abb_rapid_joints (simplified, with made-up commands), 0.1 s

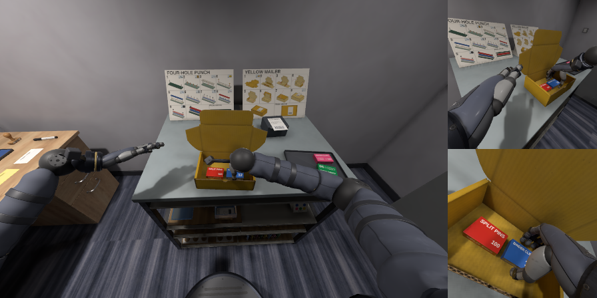R joints 57 27 -72 109 26 -92 75, 529 -60 886, 0 0 -100, 100 -7 0, 60, tips 15 9 124, 21 84 126, 4 85 125, -13 85 122, -27 86 109. L joints 10 58 -3 109 106 -62 4, 467 244 996, -17 -70 -70, -92 37 -15, 29, tips 56 -104 74, 27 -143 97, 4 -154 102, -17 -145 97, -40 -123 85. Torso joints 695. Base. Head -2 44. Camera 132 -3 1410, 72 -2 -69, -3 -100 0
T_ROB_R: MoveAbsJ [56.7,27.1,-72.1,109.1,26.0,-91.7,74.9], v10, fine, tool0;
T_ROB_R: g_MoveTo 60.4;
T_ROB_R: Set_thumb [14.9,8.9,124.2];
T_ROB_R: Set_index [21.0,83.9,125.6];
T_ROB_R: Set_middle [3.5,84.6,125.5];
T_ROB_R: Set_ring [-12.9,85.0,121.8];
T_ROB_R: Set_little [-27.1,86.4,109.0];
T_ROB_L: MoveAbsJ [10.0,57.7,-2.8,108.7,105.7,-61.9,3.6], v10, fine, tool0;
T_ROB_L: g_MoveTo 29.1;
T_ROB_L: Set_thumb [55.7,-104.2,73.9];
T_ROB_L: Set_index [26.7,-143.2,96.8];
T_ROB_L: Set_middle [4.2,-153.5,102.1];
T_ROB_L: Set_ring [-17.3,-144.9,96.9];
T_ROB_L: Set_little [-40.3,-122.6,85.3];
Set_torso [695.1];
Set_base [0.0,0.0,0.0];
Set_head [-2.0,44.0];

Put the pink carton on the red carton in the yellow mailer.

T_ROB_R: MoveAbsJ [58.3,27.5,-69.5,111.1,28.6,-94.3,74.6], v150, fine, tool0;
T_ROB_R: g_MoveTo 60.7;
T_ROB_R: Set_thumb [14.9,9.0,124.2];
T_ROB_R: Set_middle [3.6,84.8,125.5];
T_ROB_R: Set_ring [-12.8,85.2,121.8];
T_ROB_R: Set_little [-27.1,86.5,109.0];
T_ROB_L: MoveAbsJ [9.9,57.7,-2.8,108.7,105.7,-61.8,3.7], v10, fine, tool0;
T_ROB_L: g_MoveTo 28.7;
T_ROB_L: Set_thumb [55.0,-103.8,74.4];
T_ROB_L: Set_index [26.7,-142.8,96.5];
T_ROB_L: Set_middle [3.9,-152.9,102.2];
T_ROB_L: Set_ring [-17.3,-145.1,96.7];
T_ROB_L: Set_little [-40.4,-123.1,84.7];
Set_base [0.1,0.0,0.0];
